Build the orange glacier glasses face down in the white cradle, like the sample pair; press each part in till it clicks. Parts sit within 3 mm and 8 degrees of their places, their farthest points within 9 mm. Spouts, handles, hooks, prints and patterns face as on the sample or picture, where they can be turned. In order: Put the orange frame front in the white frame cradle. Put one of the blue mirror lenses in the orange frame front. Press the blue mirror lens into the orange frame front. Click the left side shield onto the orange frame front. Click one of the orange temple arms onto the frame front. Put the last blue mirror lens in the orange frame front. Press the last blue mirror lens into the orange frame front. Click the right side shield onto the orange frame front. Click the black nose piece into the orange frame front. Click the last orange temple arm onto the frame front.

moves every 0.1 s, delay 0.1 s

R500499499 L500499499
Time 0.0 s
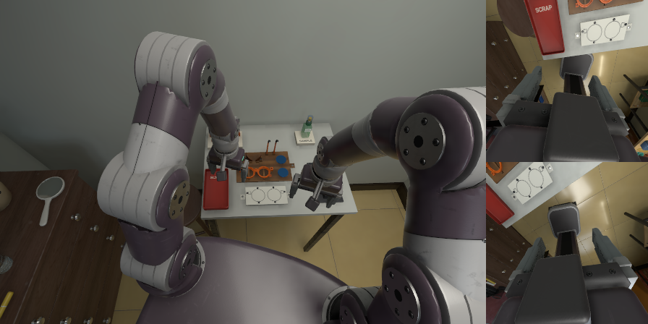C557 R548652324500600501595500470094e550537285 L488664349500600499595500470094e478545320

B503499494
B510496479
B519493461
B526490448
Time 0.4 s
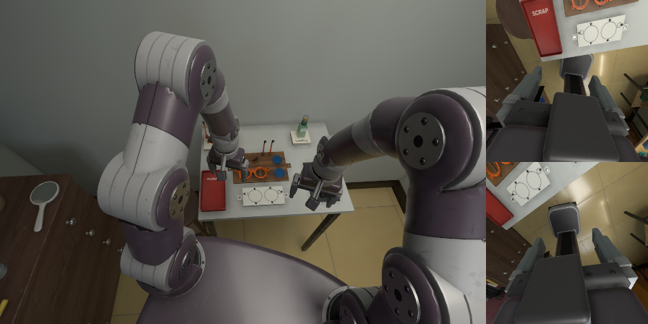C557 R549652324500600501595500470094e551537287 L489664350500600500595500470094e478545321

B529489444
B526490449
B519493462
B509497482
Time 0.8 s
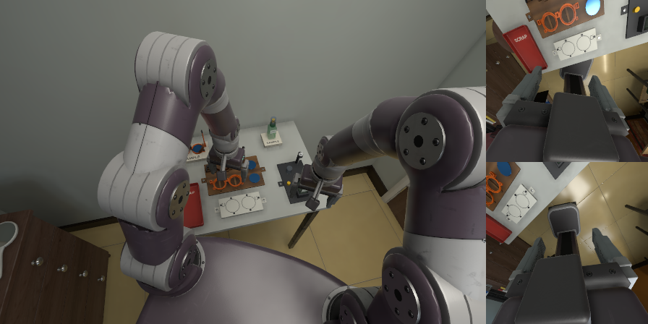C557 R547653323499600500595500470094e549537283 L487665348499600499595500470094e476545318

hold
hold
hold
hold
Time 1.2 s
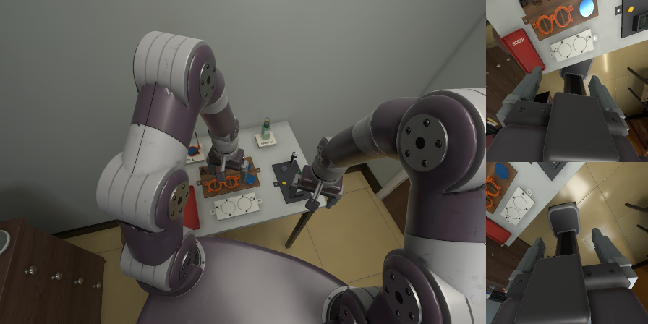C557 R548652324500600501595500470094e551536285 L488664349500600500595500470094e478544321

hold
hold
hold
hold
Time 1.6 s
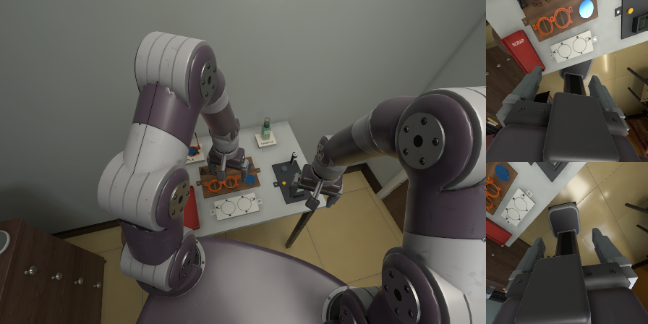C557 R548652324500600500595500470094e550537285 L488664349500600499595500470094e477545320

hold
hold
R505500498 L498504505500499500500
R511500495 L495511510500498500500
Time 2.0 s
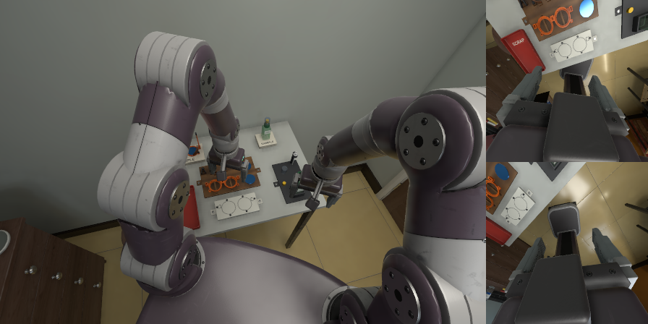C557 R548652324500600500595500470094e550537285 L488664350500600499595500470094e478545321

R520499490 L491521518500493500500
R528499487 L487530525500489500500
R532499485 L485537530501486500500
R531499485 L485541530501485500460
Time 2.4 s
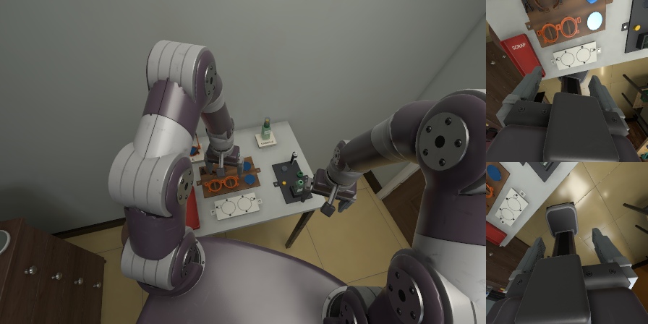C557 R559652319499600501595501470094e556536282 L483677360500600499599500484094e476556333

R523499488 L487545526501485500460
R515499492 L489549522501485500460
R508499495 L492551516502485500486
L494552511502485501500
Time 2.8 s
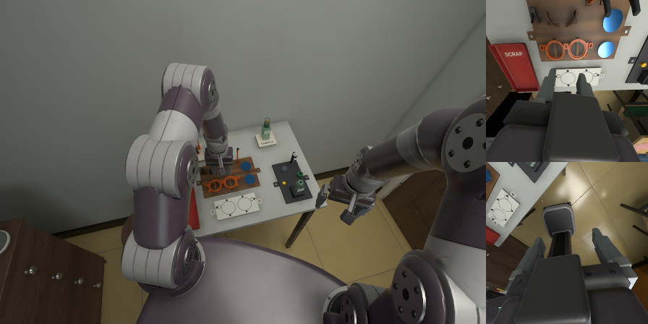C557 R566652315500600501595501470094e559535280 L479694369500600498600500503040e474570343

L496549506502486501500
L498543502501488500500
L500530500501493500500
L500518500501497500500
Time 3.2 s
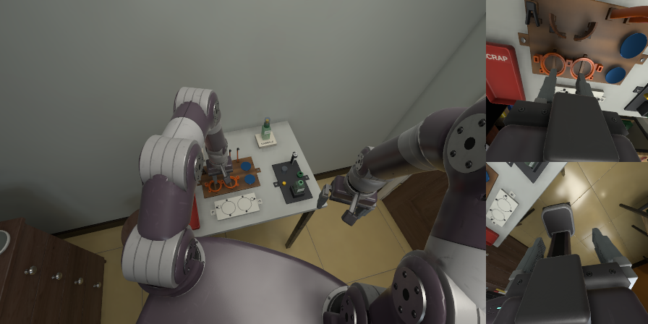C557 R566652315500600500595500470094e559535280 L478714371500600499598500521040e474589349

L500507500
L500501499
hold
hold
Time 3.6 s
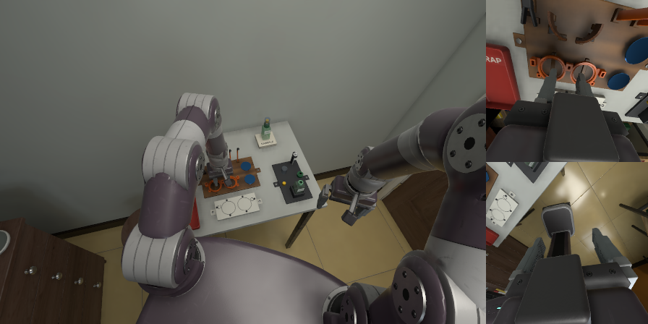C557 R566652315500600500595500470094e559535280 L478717372500600500597500522040e474594350

hold
hold
hold
R500499498
L500498499
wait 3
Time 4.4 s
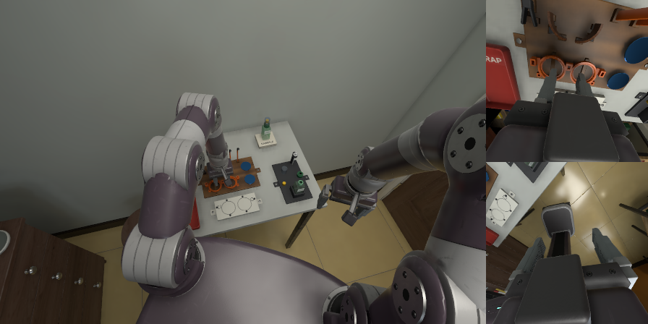C557 R566652315500600500595500470094e559535280 L478717372500600500597500522040e474594350

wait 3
L501506499
L502512500
L501514500501499500500
L500511500
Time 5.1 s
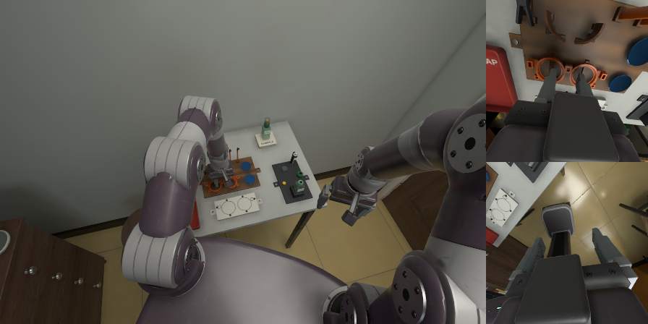C557 R566652315500600500595500470094e559535280 L478721372500600500597500523040e475598351

hold
L500501498
hold
L500499499500500500480
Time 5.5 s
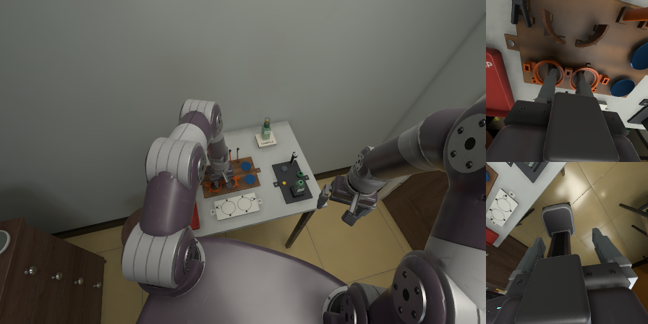C557 R566652315500600500595500470094e559535280 L478723372500600500597500523040e475599351

hold
hold
hold
L500499500500500500503
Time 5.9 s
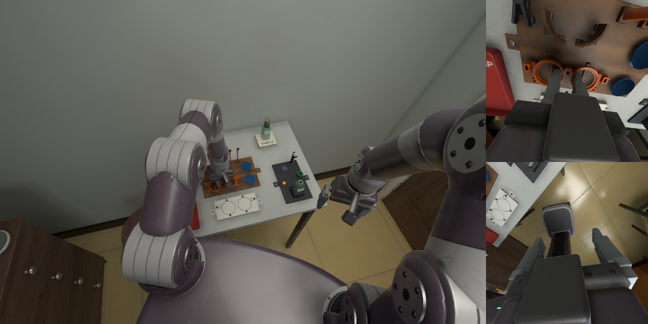C557 R566652315500600500595500470094e559535280 L478723372500600500597500523027e475599351

hold
hold
hold
L501493498501500500493
L503486494
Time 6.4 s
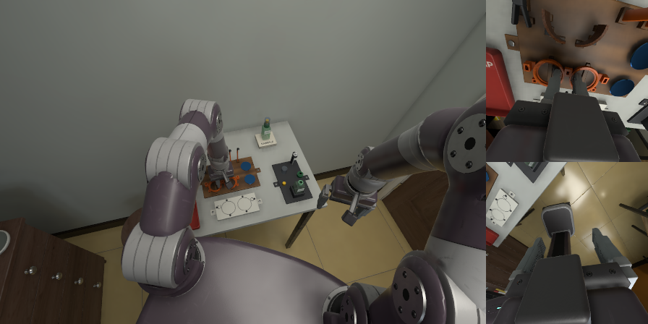C557 R566652315500600500595500470094e559535280 L478723372500600500597500523027e475599351

L510484482500500500500
L518486469
L525492459499500500504
L528497454
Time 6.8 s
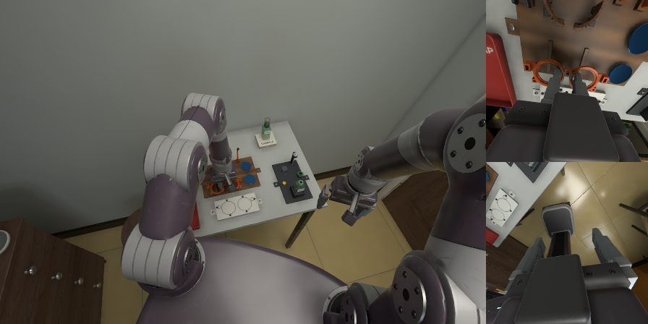C557 R567652315500600500595500470094e559535280 L484717363500600501597500523027e481591347

L525502458500500499500
L520506467
L511509480
L504510492
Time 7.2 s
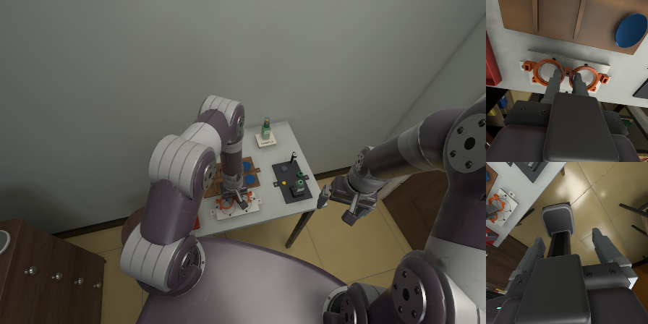C557 R566652315500600500595500470094e559535280 L493718348500600501597500523027e490592342

L500506498
L499502499
hold
hold
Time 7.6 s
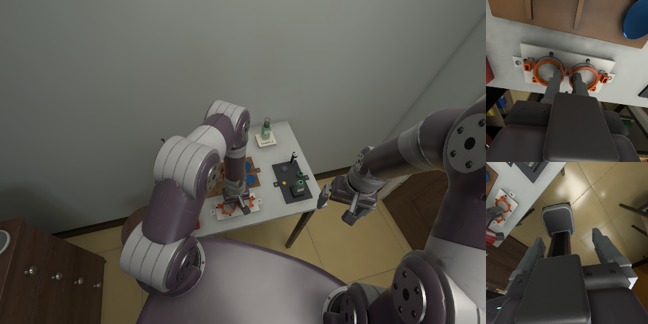C557 R566652315500600500595500470094e559535280 L493721347500600500597500523027e491594342

hold
hold
hold
L500500500
L500501501
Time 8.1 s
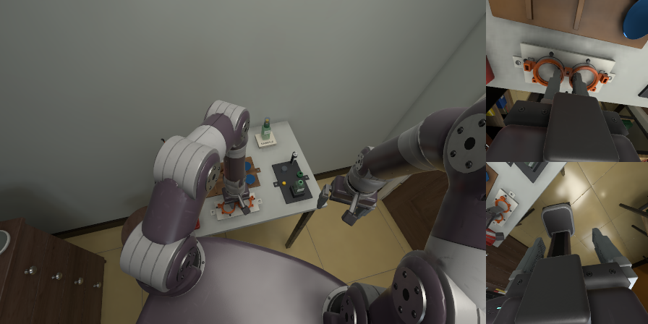C557 R566652315500600500595500470094e559535280 L493720347500600501597500523027e491594342

L499503500
L499504499
L500504499
L500504500
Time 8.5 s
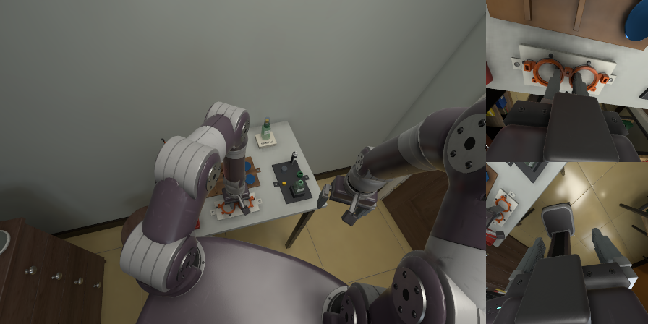C557 R566652315500600500595500470094e559535280 L493722347500600500597500523027e491595343

hold
hold
hold
hold
L499500499500500500511
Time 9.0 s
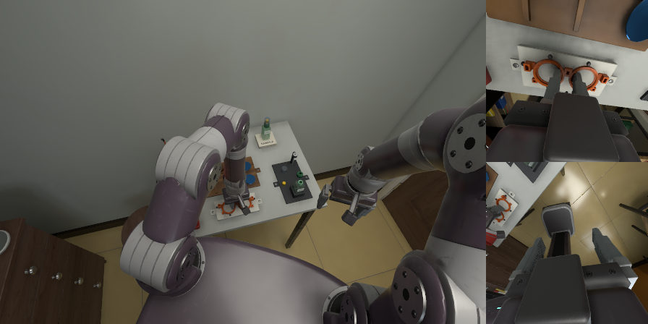C557 R566652315500600500595500470094e559535280 L493723348500600500597500523027e491596343

hold
hold
L500499499
hold
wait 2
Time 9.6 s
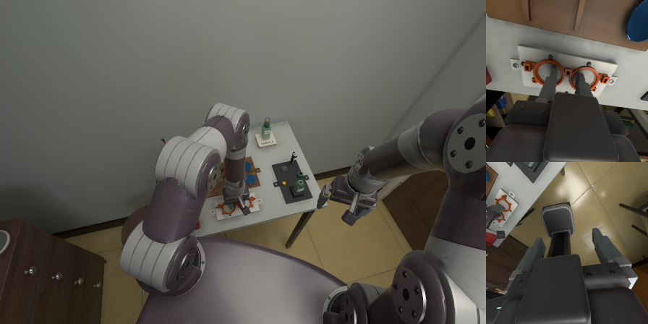C557 R566652315500600500595500470094e559535280 L493723347500600500597500523038e491596343

L500493499
L500487501
L504485508500498500500
Re500500500 L508487516500495500520e503489505
